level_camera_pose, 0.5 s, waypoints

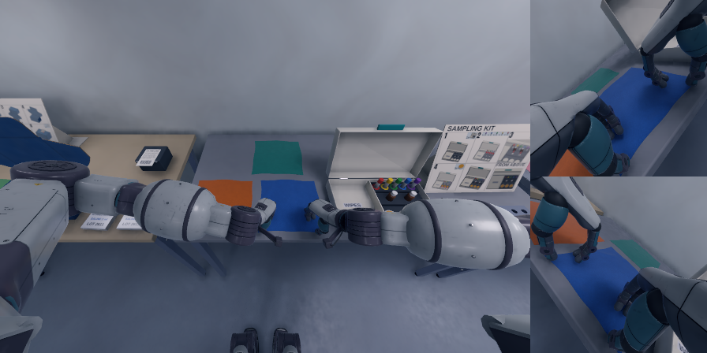R 192 648 302, -2 100 3, -35 -3 94, 37, tips 21 30 153, 30 86 154, 6 87 154. L 4 646 306, 1 100 3, -34 3 -94, 36, tips 21 -29 153, 30 -86 154, 6 -86 155. Base. Head 0 50. Camera 672, 0 77 64, 100 0 0
R548662325498600503465497594037t500500500i500500500m500500500 L501662327501600503466503406036t500500500i500500500m500500500 B500500500 E500500

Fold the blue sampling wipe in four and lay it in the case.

R548663325498600503465497594036t500501500 L501663327501600503466503406036t500499500m500499500
